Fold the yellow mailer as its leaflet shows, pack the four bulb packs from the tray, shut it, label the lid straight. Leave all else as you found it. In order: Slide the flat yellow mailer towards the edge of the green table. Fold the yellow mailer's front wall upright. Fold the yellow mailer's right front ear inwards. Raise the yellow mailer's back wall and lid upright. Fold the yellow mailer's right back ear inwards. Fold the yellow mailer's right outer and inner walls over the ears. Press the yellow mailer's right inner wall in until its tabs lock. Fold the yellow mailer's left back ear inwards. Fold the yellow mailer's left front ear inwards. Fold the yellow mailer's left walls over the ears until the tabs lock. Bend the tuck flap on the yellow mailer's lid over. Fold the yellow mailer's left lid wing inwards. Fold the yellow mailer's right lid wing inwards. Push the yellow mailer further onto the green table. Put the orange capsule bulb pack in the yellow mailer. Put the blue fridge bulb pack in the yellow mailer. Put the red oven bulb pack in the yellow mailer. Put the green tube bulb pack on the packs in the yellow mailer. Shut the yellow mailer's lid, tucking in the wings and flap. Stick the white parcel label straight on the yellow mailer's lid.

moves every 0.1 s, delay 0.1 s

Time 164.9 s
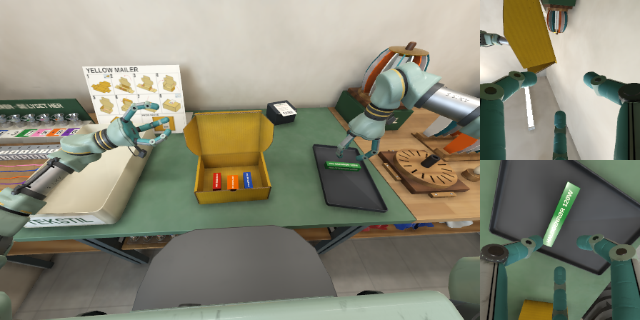C548 R597600351499600499483499401052t500466647i529517647m470517646e627544287 L437570358591485537476555580070t500543647i537479647m463479646e366585267

hold
hold
hold
R499510498t500502499i499500500m501500500
R498523498
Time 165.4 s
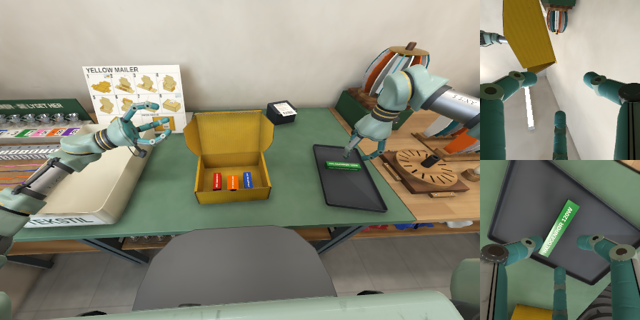C548 R601601352500600500489500401052t500466647i529517647m470517646e628544286 L437570358591484537476555580070t500543647i537479647m463479646e366585267

R498534498500499500500t500501500
R498537498
R498533499
R499529498
R499525499
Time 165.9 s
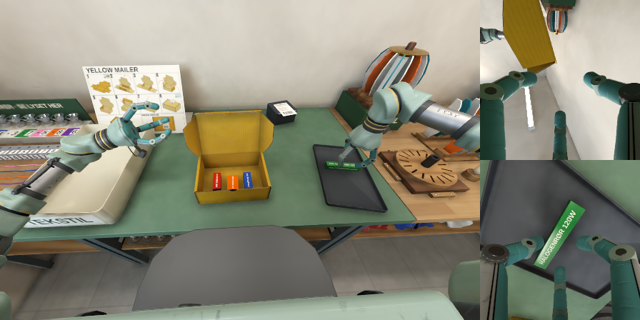C548 R601612351500600500489500401050t500467647i528517647m471517646e628549286 L437570358591485537476555580070t500543647i537479647m463479646e366585267

R500522499
R500515499
hold
R500502499
hold
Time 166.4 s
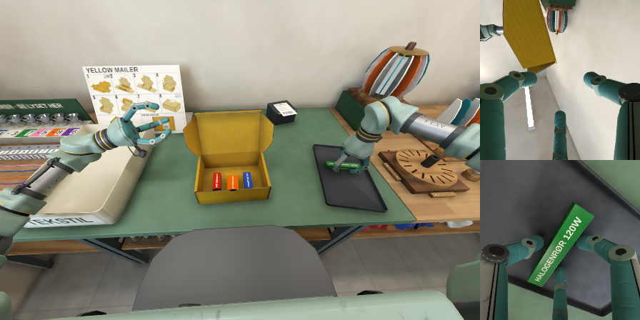C548 R600620351500600500490500401050t500467647i528517647m471517646e628553287 L437570358591485537476555580070t500543647i537479647m463479646e366585267

hold
hold
hold
hold
R499499499
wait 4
Rt500509500i493495500m507496500
Rt500513500i490494500m510494500
Rt500513500i490494500m510494500
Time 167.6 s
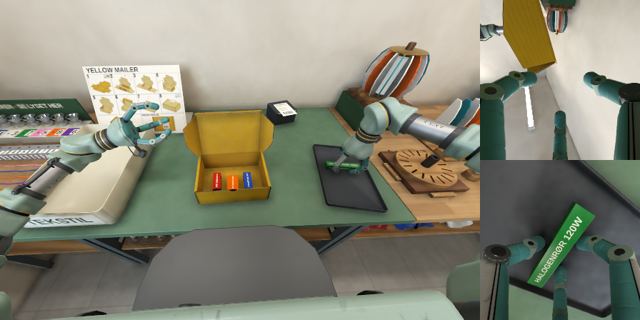C548 R600621351500600500490500401043t500471647i526515647m474515646e628553287 L437570358591485537476555580070t500543647i537479647m463479646e366585267

Rt500513500i489494500m510494500
Rt500499499i501500500m510493500
Rt500505497i496496497m504496497
Rt500509495i493493495m506494495
R500499499t500514494i489492494m506494494
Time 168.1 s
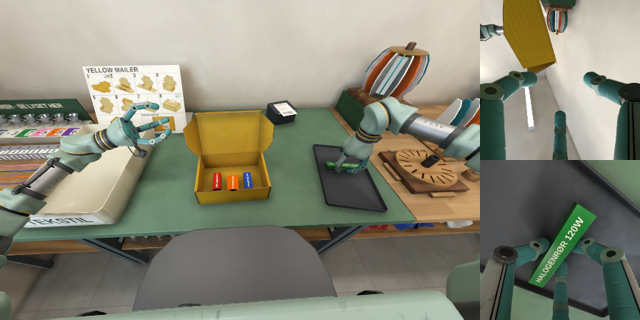C548 R600621351500600500490500401029t500476648i519512647m483512647e628553287 L437570358591485537476555580070t500543647i537479647m463479646e366585267

Rt500512495m508493495
Ri492493496
hold
hold
R500485499
R498471499
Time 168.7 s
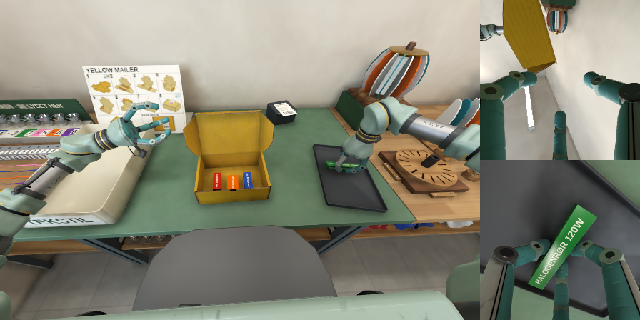C548 R600621351500600500490500401025t500477647i515512645m485512645e628553287 L437570358591485537476555580070t500543647i537479647m463479646e366585267

R492452498500499500500
R481442496
R460444491500497500500
R441452486500496500500
R426462482500494500500
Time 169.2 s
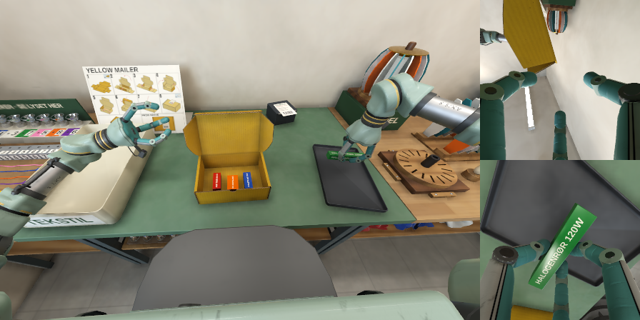C548 R593603350500600500491500400025t500477647i515512645m485512645e627547287 L437570358591485537476555580070t500543647i537479647m463479646e366585267

R420468479500494500500
R419474474500494500500
R419480469499494500500
R419488464499494500500m505493497
R419493461500494500500
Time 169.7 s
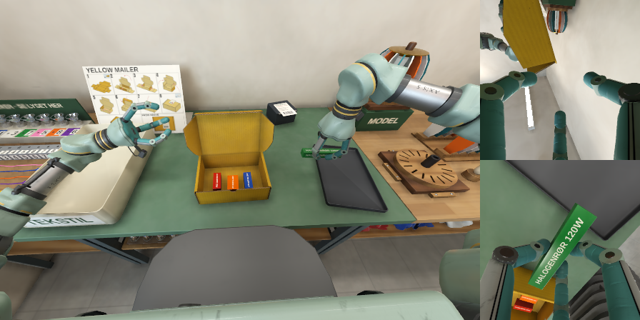C548 R563592342501600500499500400025t500477647i515512645m485512645e619541297 L437570358591484537476555580070t500543647i537479647m463479646e366585267

R419497460500494500500
R419498461500494501500
R418500467499495501500
R416500476499496501500
R414502489
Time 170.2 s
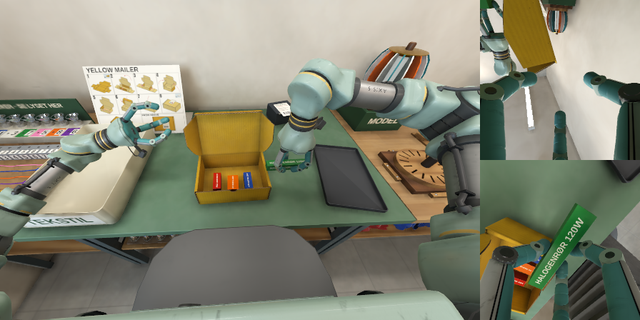C548 R534591329501600501506501400025t500477647i515512645m485512645e602541313 L437570358591484537476555580070t500543647i537479647m463479646e366585267

R413504501i495492497
R416508509
R424514514
R442526515501501501500i494493497m506494497
R462538515
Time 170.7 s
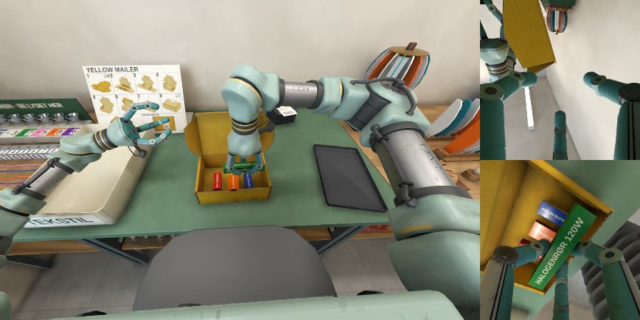C548 R501594329501600499508499400025t500477647i515512645m485512645e570542326 L437570358591484537477555580070t500543647i537479647m463479646e367585267

R481545512
R493544509
R499537505
R500528502
R500517500
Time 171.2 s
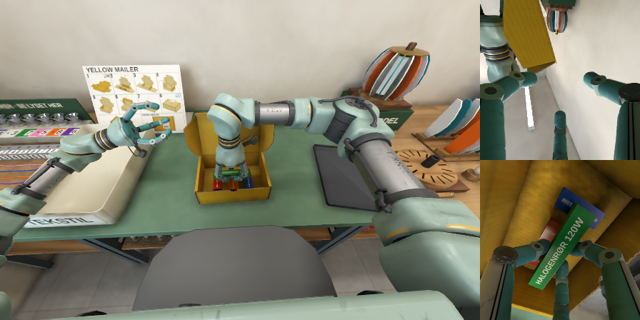C548 R491611334500600500508500400025t500477647i515512645m486512645e561552328 L438570357591484537476555580070t500543647i537479647m463479646e366585267

R501508499
hold
hold
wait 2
Ri494493496m504493497
hold
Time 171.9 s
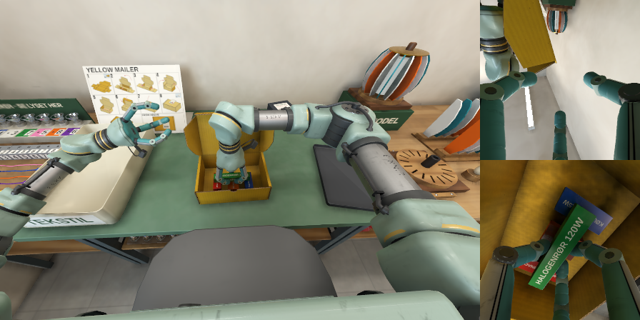C548 R491614334500600500508500400025t500477647i515512645m486512645e561555328 L438570357591484537476555580070t500543647i537479647m463479646e366585267

hold
R502499499
hold
hold
hold
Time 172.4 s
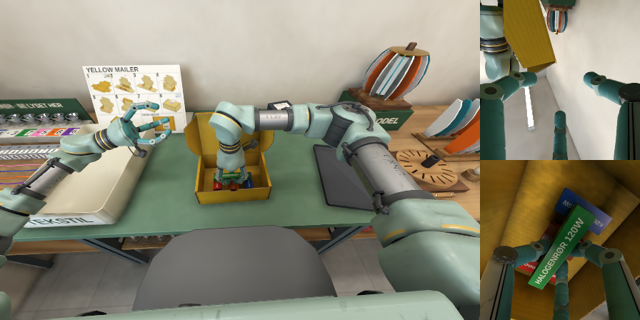C548 R491614334500600500508500400024t500477647i514512645m485512645e561555328 L438570357591484537476555580070t500543647i537479647m463479646e367585267

hold
Rt500506498i497496498m503497498
Rt500501500i499500500m501500500
Rt500498500i501501500m499501500
Rt500497500i503501500m497501500
Rt500497499i504501500m496501500
Rt500493500i509503501m491503501
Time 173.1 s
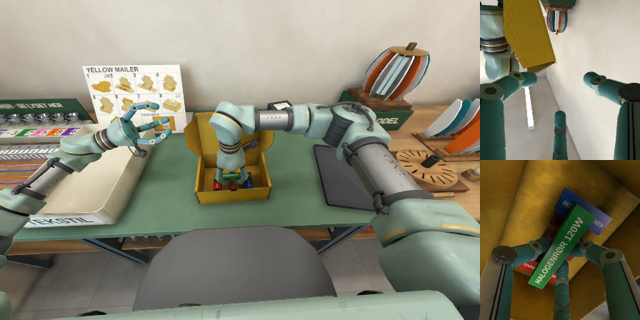C548 R491614334500600500508500400028t500474647i515513645m485513645e561555328 L438570357591484537477555580070t500543647i537479647m463479646e367585267

Rt500487499i515506501m485506501
Ri514506501m486506501
Ri510504501m490504501
Rt500498500
Ri503500500
